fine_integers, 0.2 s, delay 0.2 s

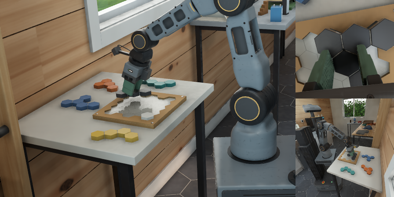R 447 -186 64, 33 -14 -93, -40 -92 -1, 38. Camera 221 1364 654, 10 -92 -37, -99 -8 -7
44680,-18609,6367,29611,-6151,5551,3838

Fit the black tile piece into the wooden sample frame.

44545,-18441,5019,29464,-6084,5712,44
